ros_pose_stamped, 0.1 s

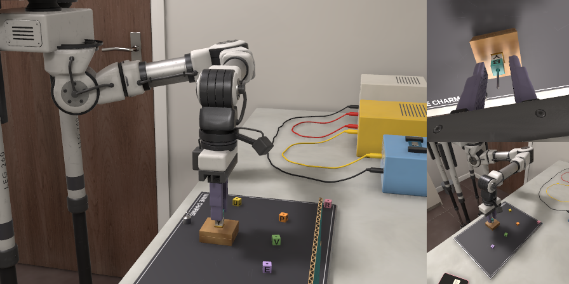R 653 -221 68, 1 0 -100, 7 -100 0, 28. Camera 926 -1118 482, -29 91 -29, 95 30 0
pose: {position: {x: 0.6526, y: -0.2214, z: 0.0677}, orientation: {x: 0.999, y: 0.036, z: 0.003, w: 0.001}}
gripper: {position: 0.0279}

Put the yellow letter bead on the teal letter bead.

pose: {position: {x: 0.6526, y: -0.2214, z: 0.0722}, orientation: {x: 0.999, y: 0.036, z: 0.003, w: 0.001}}
